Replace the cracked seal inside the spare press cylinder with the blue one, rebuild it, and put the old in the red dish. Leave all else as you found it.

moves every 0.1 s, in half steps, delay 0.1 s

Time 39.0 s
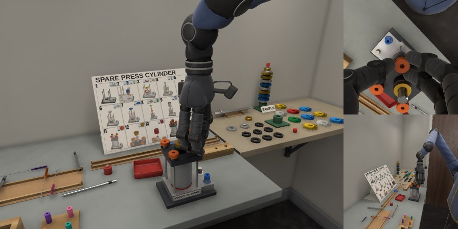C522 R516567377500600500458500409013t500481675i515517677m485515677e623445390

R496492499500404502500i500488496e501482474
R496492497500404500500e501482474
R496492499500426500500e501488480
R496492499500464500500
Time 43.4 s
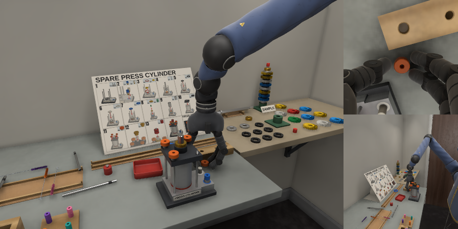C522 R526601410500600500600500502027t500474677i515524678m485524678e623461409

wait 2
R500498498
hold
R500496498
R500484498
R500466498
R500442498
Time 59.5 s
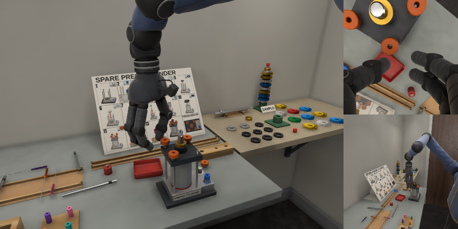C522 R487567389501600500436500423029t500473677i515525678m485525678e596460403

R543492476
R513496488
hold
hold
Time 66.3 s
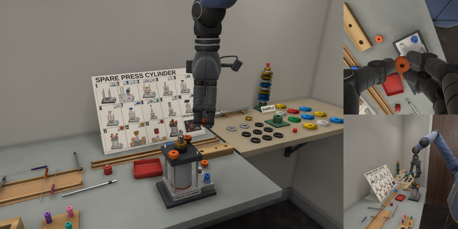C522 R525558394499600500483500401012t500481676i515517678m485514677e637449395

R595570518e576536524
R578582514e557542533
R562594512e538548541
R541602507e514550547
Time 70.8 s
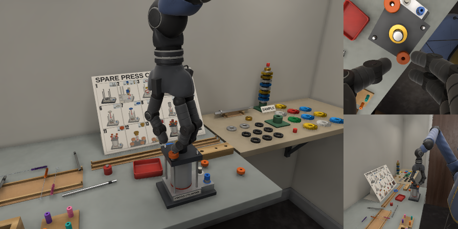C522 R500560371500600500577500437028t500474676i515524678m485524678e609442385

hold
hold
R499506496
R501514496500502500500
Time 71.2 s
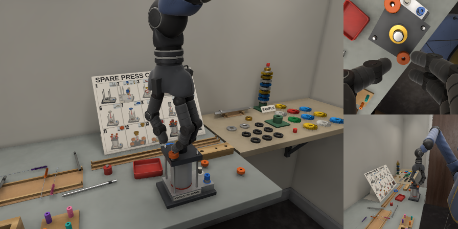C522 R500560371500600500577500437028t500474676i515524678m485524678e609442385

R503522496
R503526494
R501522494
R499516496
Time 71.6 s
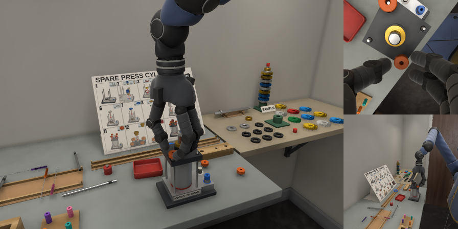C522 R501566371500600500577500436028t500474676i515524678m485524678e608444387

hold
hold
R498498498
hold
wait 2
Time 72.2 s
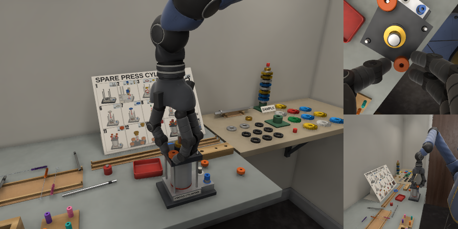C522 R501567371500600500577500436028t500474676i515524678m485524678e607445389

R511500464e503496494
R514502440
R486500453
R457502483t500508499
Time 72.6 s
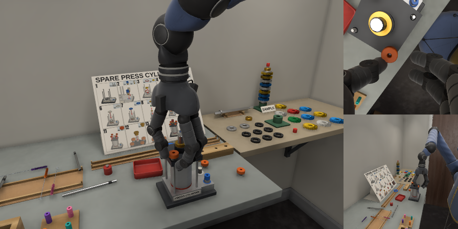C522 R502568364500600500577500436033t500469677i515524678m485524678e608444387

R456500518
R477500541t500501500e490504503
R513498549
R536496544t500499500
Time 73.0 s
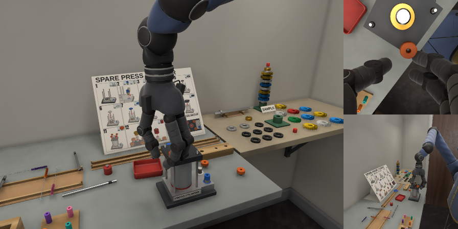C522 R495568368500600499577499436030t500475677i515530679m485524678e601445387

R545500522i500492498
R539500489
R513498458i500499500m500499500
R490496443
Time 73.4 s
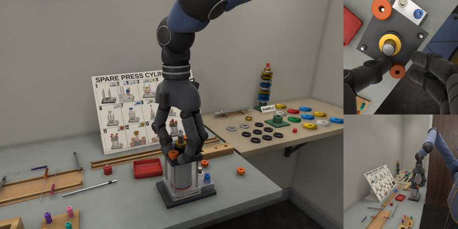C522 R504568371499600500577500436030t500472677i515524678m485525678e610445389

R493500448e484494486
R501500466t500509498e495496493
R482498484t500510498e477502497
R456498500t500509498
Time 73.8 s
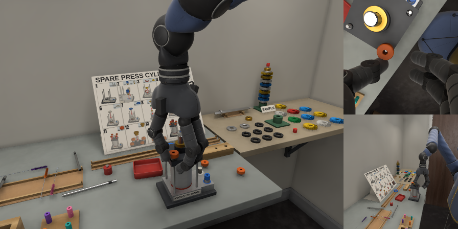C522 R502568363500600500577500436031t500471677i515525678m485525678e608444386

R455500522t500503499
R477500539t500499500
R512498547t500497501
R538496543
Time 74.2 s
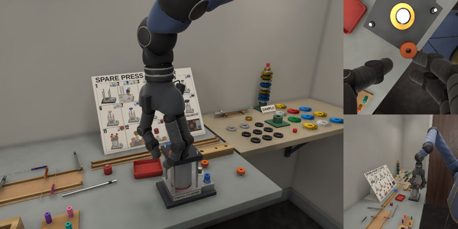C522 R495568368500600499577499436029t500476676i515530679m485525678e601445387

R545500520i500492498e545496506
R537500489i500495498e532494498
R513496458i500498500
R490496443i500500501
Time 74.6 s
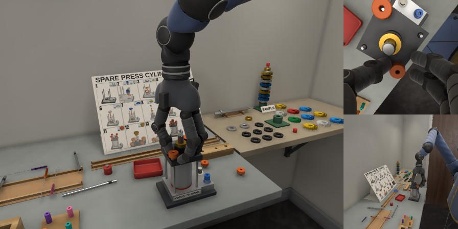C522 R504568371499600500577500436030t500472677i515524678m485525678e610445389

R493500448t500506498i500501500
R504500467t500509498
R482498486t500509497
R454498500t500509497
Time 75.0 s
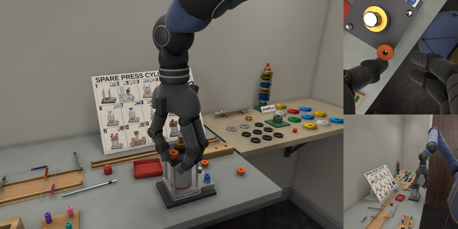C522 R502568363500600500577500436032t500470677i515525678m485525678e608444387

R454498520t500504499e463502493
R477498539t500499501
R512498547t500497501
R538498543i500498500
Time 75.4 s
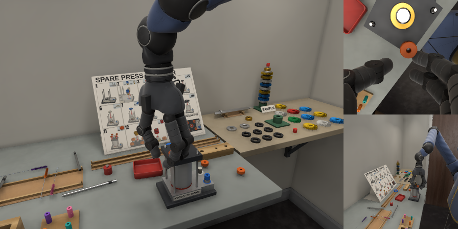C522 R495568368500600499577499436029t500476676i515530679m485525678e601445386

R545500522i500491499
R537498489
R515496458i500498500e507492489
R492496441
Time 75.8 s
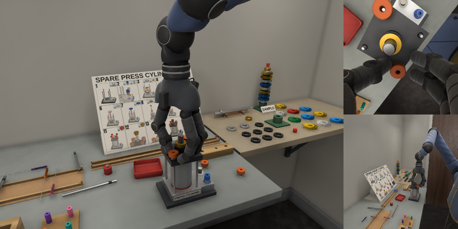C522 R504568371499600500577500436030t500472677i515524678m485525678e610445389

R493500448i500501500
R502500467t500509499
R482500486t500510498
R454500500t500509498
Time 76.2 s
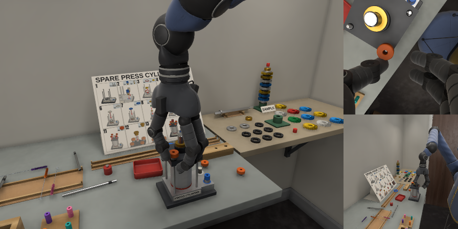C522 R502568363500600500577501436031t500471677i515524678m485525678e608444386

R454500520t500503499
R477498539t500498500e490502501
R512498547t500497501
R538496543
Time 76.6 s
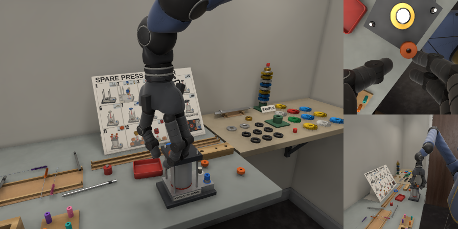C522 R495568368500600499577499436029t500476676i515530679m485525678e601445386

R545498522i500492498
R537498489i500494499
R513498458i500498500
R492498443e484494484
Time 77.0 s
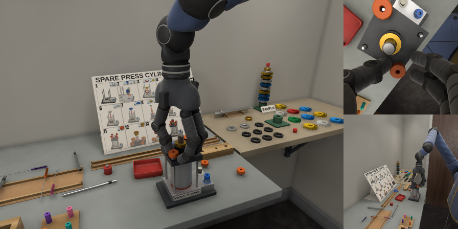C522 R504568371499600500577500436030t500472677i515524678m485525678e610445389

R493500448i500501500
R501500466t500509498
R482498486t500510498
R458498502t500509498
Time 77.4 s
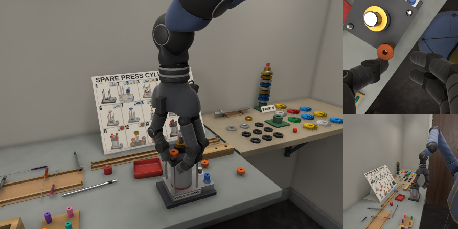C522 R502567363500600500577501436031t500471677i515525678m485525678e608443386

R478498529t500503499
R515494551t500498500
R525494539
hold
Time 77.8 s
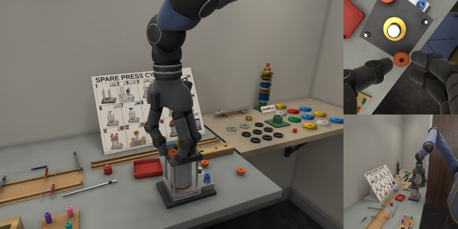C522 R500567370500600499577500436026t500476676i515525678m485525678e606445387

hold
hold
hold
hold
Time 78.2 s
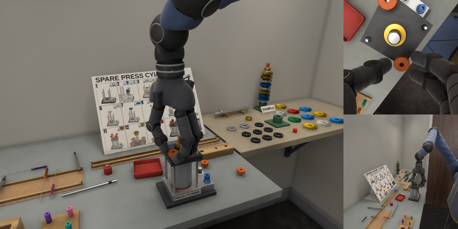C522 R500567371500600500577500436028t500475676i515525678m485525678e607445388

R502498498
hold
R500498498
hold
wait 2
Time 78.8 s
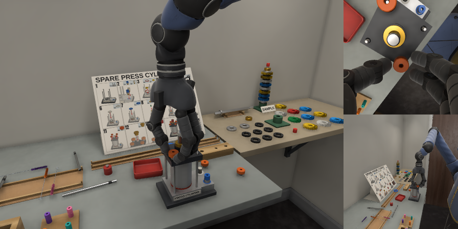C522 R501567371500600500577500436028t500475676i515525678m485525678e608445388

R510500466e503494494
R514504440e501492490
R487502451
R457502483t500508499
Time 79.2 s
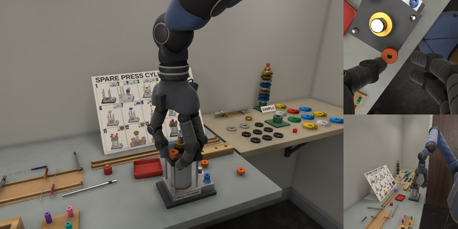C522 R502567364499600500577501436034t500468678i515525678m485525678e608443386

R456500520
R479500541t500501500
R513498549
R536496542t500499500e540500509
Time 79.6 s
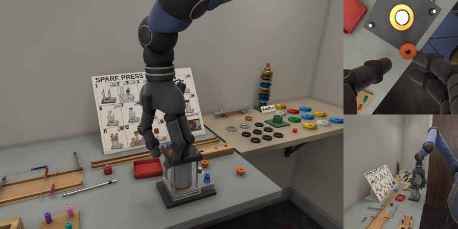C522 R496568369500600499577499436030t500475677i515530679m485525678e602445386

R545498520i500492498
R537498487i500495499
R513498458i500499500
R490498443
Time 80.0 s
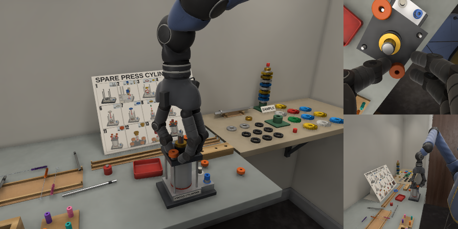C522 R504567371499600500577500436031t500471677i515524678m485525678e610444388

R493500450t500506498
R502500467t500509498
R482500486t500511498e479500495
R455500498t500511498
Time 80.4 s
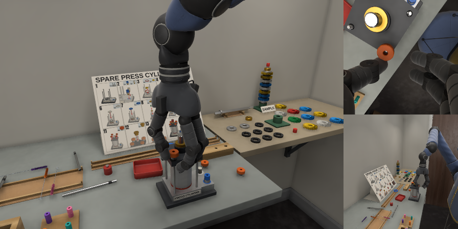C522 R502567363500600500577501436033t500469677i515525678m485525678e608444386

R454498520t500505499
R477498539t500499500
R515496536t500497501
R539494523t500497501
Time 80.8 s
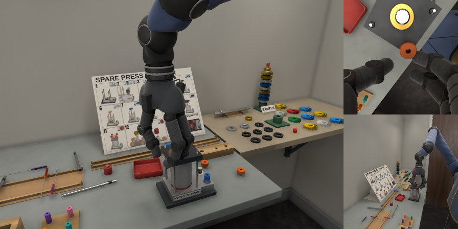C522 R496567368500600499577499436028t500477676i515530679m485525678e602444386

R532494512i500494498
R512496500i500497499
Ri500499500
hold
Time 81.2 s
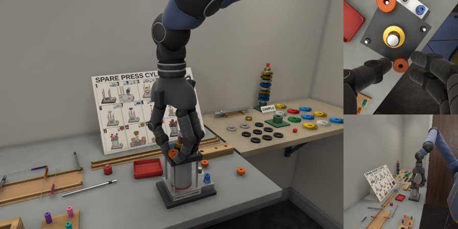C522 R501567371500600500577500436027t500475677i515524678m485525678e608444388

hold
hold
R510500468e503494492
R514502442
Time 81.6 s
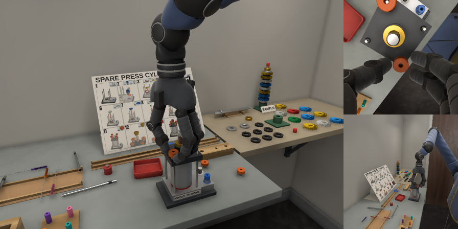C522 R501567370500600500577500436028t500474677i515524678m485525678e608444387

R486502451
R457502481t500508498
R456500518
R479500539
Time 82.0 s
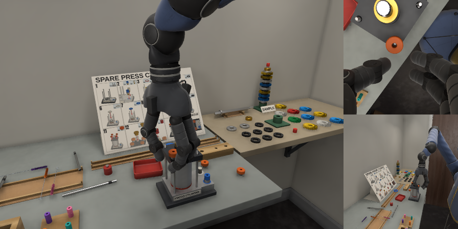C522 R497567363500600500577500436028t500474677i515524678m485525678e603444385

R515496536e523500505
R539492523
R532494512i500495499
hold
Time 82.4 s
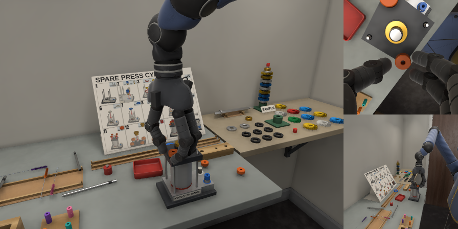C522 R501567371500600500577500436028t500474676i515526678m485525678e607444386

hold
R497498496
hold
hold
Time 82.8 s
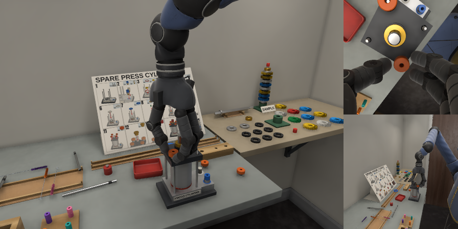C522 R501567371500600500577500436028t500474676i515524678m485525678e608444386

R500500498500534500500t500501500i500499500m500499500
R498500498500570500500t500507498i500495499m500495499
R498502500502582500500t500502500i500498500m500499500e495516525
R498500500502578500500t500506499i500495499m500495499
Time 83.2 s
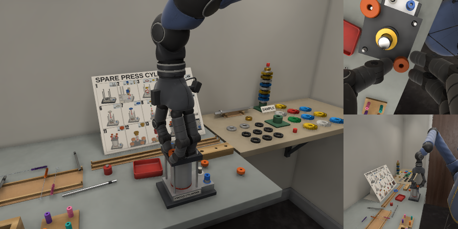C522 R501567371499600500551500414022t500478676i515522678m485523678e608446390

R498500498500550500500t500510497i500491498m500492498
R498500500500520498500t500515494i500488496m500488496
R500498500500502498500t500514494i500489496
R500498498500490500500t500514495i500487496m500491497
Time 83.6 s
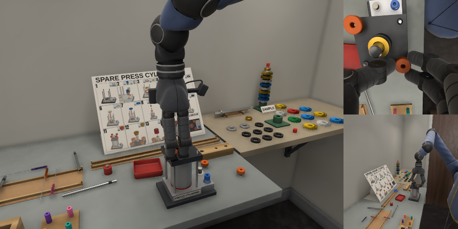C522 R501567372500600500522500403013t500482675i515519677m485517676e607448393

R499496496500456500500e504488483
R497494496500422500500
R497494494500406500500e502480471
R499494494500402500500t500514494i500486495m500491497
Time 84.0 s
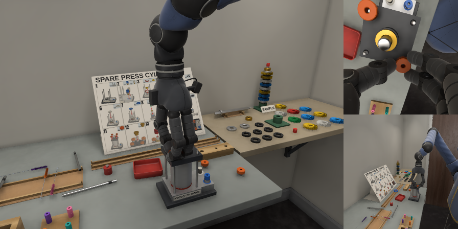C522 R500567371500600500559500419013t500482675i515519678m485516676e607446389

R499494496500402502500e504478469
R499492496500404502500
R499492496500432500500
R500494498500472500500
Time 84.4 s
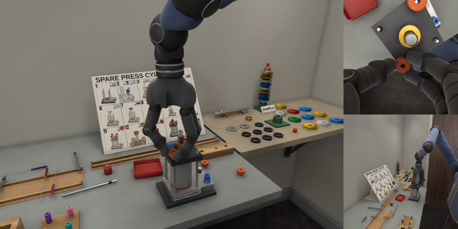C522 R500567371500600500597500477013t500482675i515518678m485516677e607441383

hold
hold
R500496498502504500500t500510496i500491497m500494498
R500498498502514500500t500502499i500498499m500499499
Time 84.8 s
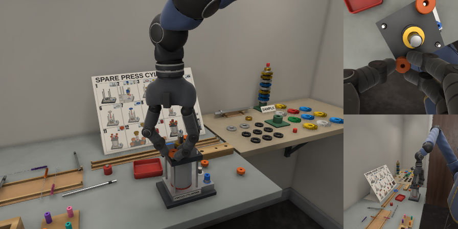C522 R500567371500600500598500483013t500482675i515518678m485516677e607441382

R502498498500544500500t500499500i500501500m500501500e502510514
R502498500500576500500t500498500i500502500m500502500
R502500500500592500500i500502500m500502500e500520530
R500500498500596500500
